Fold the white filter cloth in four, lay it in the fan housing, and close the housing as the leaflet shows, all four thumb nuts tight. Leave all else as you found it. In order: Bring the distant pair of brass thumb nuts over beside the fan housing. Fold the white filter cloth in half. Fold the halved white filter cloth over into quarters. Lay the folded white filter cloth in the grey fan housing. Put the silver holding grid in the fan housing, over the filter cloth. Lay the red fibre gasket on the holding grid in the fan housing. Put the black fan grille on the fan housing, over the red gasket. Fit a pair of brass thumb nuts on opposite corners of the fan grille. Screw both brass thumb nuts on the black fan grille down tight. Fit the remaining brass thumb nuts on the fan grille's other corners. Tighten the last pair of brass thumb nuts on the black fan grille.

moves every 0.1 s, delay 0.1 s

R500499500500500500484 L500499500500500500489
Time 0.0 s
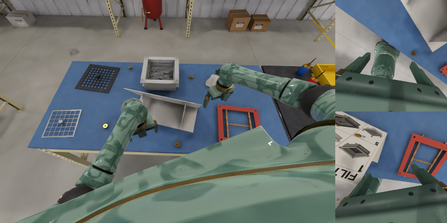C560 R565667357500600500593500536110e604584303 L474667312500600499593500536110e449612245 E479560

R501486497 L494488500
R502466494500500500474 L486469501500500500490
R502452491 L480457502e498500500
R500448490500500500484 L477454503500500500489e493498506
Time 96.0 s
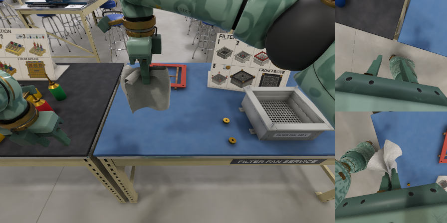C546 R487567340500600500499500600004e550523305 L420601310499599513600500508049e368547254 E500546

hold
hold
B501496500
B503488500
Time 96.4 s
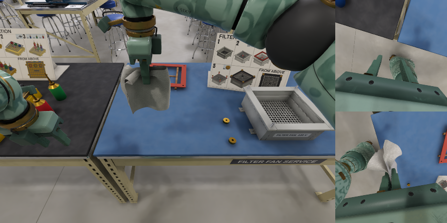C546 R487567340500600500499500600004e550523305 L420601310499599513600500508049e369547254 E500546

R502499500 B506479501
B508471501
B510463500
B512456500
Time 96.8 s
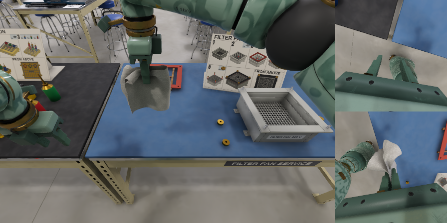C546 R488567340500600500499500600004e550523304 L420601310499599513600500508049e369547254 E500546

B514450501
B516444501
B517439501
B518436501
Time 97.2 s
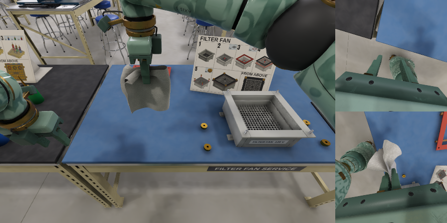C546 R487567340500600500499500600004e550523304 L420601310499599513600500508049e368547254 E500546

B518433501
B519431501
B519431501
B519432501
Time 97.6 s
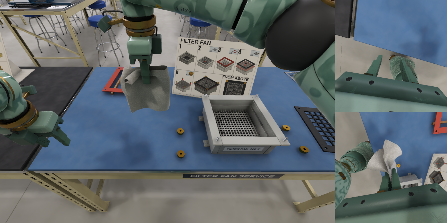C546 R487567340500600500499500600004e549523304 L420601310499599513600500508049e368547254 E500546

B519433501
B518436501
B516440501
B515445501
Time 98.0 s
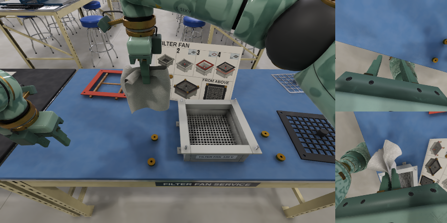C546 R487567340500600500499500600004e549523304 L420601310499599513600500508049e368547253 E500546

B514450501
B512457500
B510464500
B508472501
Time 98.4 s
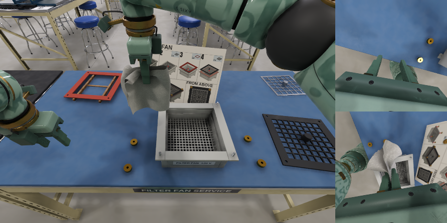C546 R487567340500600500499500600004e549523304 L420600310499599513600500508049e368547253 E500546

B505481501
B503490500
hold
hold
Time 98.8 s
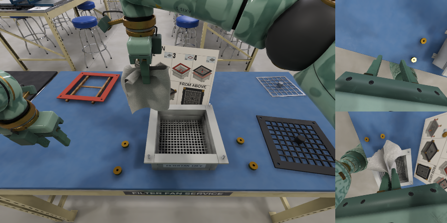C546 R487567340500600500499500600004e550523304 L420601310499599513600500508049e368547254 E500546

hold
hold
hold
hold
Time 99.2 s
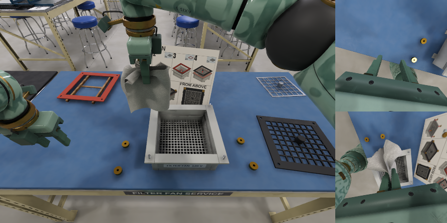C546 R487567340500600500499500600004e550523304 L420601310499599513600500508049e368547254 E500546

hold
hold
hold
hold
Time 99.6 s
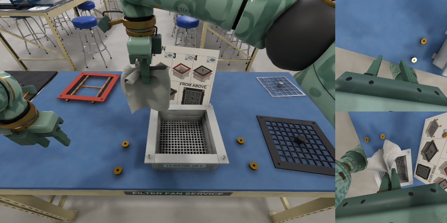C546 R487567340500600500499500600004e550523304 L420601310499599513600500508049e368547254 E500546

R512504488
R525508475
R532510469
R532509469
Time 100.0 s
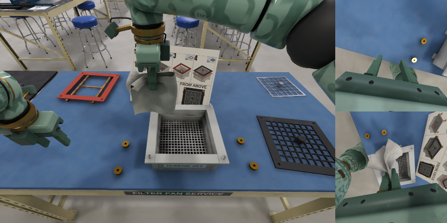C546 R495570332500600501499499600004e563523306 L420601310499599513600500508049e368547254 E500546

R530510469
R530510469
R530510470498501499500
R528508472
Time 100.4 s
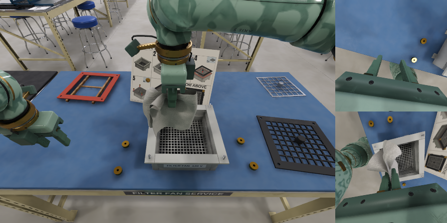C546 R508574320500600501500499600004e579523304 L420601310499599513600500508049e368547254 E500546

R523507477
R518506482
R516505484
R514504485
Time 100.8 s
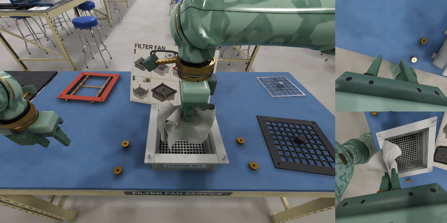C546 R517577312500600500500500600004e588523302 L420601310499599513600500508049e368547254 E500546

R509502490
R503501496500501500500
R500500500
hold
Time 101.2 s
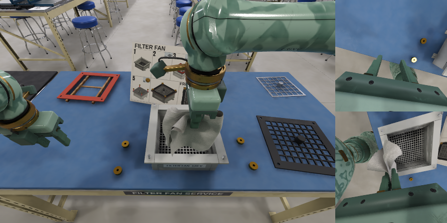C546 R519578310500600500501500600004e591523301 L420601310499599513600500508049e368547254 E500546

hold
hold
hold
hold
